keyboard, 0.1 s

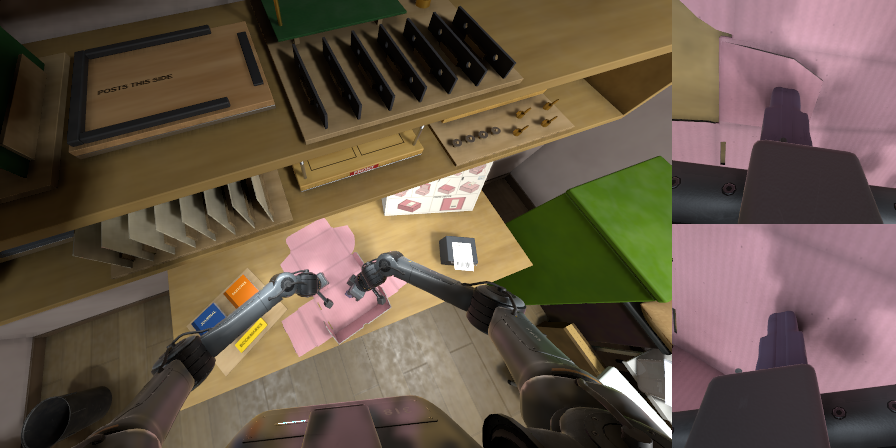R 55 956 66, -36 90 -24, 46 39 80, 0. L -65 951 100, 14 99 9, 83 -17 53, 0. Base. Head -5 69. Camera 973, 0 93 36, 100 0 0

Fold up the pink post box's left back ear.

L> r1 s1
